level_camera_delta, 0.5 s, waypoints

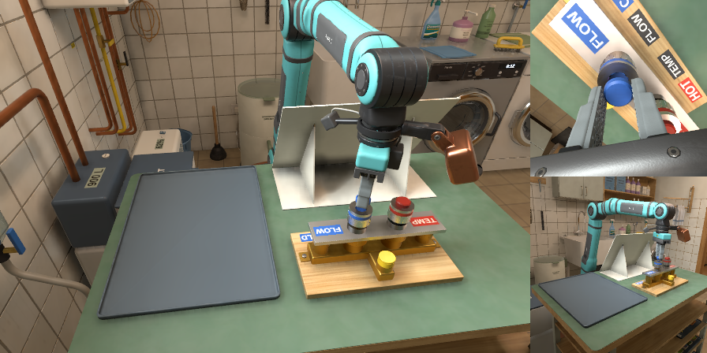R 184 387 483, 0 100 0, 35 0 94, 26. Base. Camera 1392, 0 58 82, 100 0 0

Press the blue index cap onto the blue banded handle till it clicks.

R498503500500499500488 B500499500
